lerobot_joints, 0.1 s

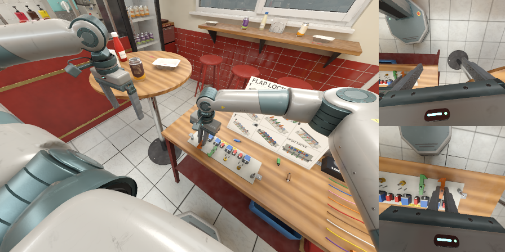R joints 91 -4 -101 95 -90 78 -71, 480 160 40, 0 0 -100, 17 99 0, 15. L joints 12 102 4 134 110 -94 44, 348 450 230, 0 0 -100, 0 100 0, 128. Torso joints 709. Base. Camera 124 41 572, 59 32 -75, 48 -88 0
{"right_j1.pos": 91.3, "right_j2.pos": -4.4, "right_j3.pos": -101.3, "right_j4.pos": 94.6, "right_j5.pos": -89.7, "right_j6.pos": 78.2, "right_j7.pos": -71.3, "right_grip.pos": 12, "left_j1.pos": 12.4, "left_j2.pos": 101.5, "left_j3.pos": 4.3, "left_j4.pos": 134.4, "left_j5.pos": 109.8, "left_j6.pos": -93.9, "left_j7.pos": 44.3, "left_grip.pos": 100, "t1.pos": 708.9, "forward.pos": 0.0, "left.pos": 0.0, "turn_left.pos": 0.0}

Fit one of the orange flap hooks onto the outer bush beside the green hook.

{"right_j1.pos": 90.7, "right_j2.pos": -4.4, "right_j3.pos": -101.8, "right_j4.pos": 94.5, "right_j5.pos": -90.1, "right_j6.pos": 77.8, "right_j7.pos": -71.3, "right_grip.pos": 0, "left_j1.pos": 12.5, "left_j2.pos": 101.5, "left_j3.pos": 4.3, "left_j4.pos": 134.4, "left_j5.pos": 109.8, "left_j6.pos": -93.9, "left_j7.pos": 44.3, "left_grip.pos": 100, "t1.pos": 708.9, "forward.pos": 0.1, "left.pos": 0.0, "turn_left.pos": 0.0}
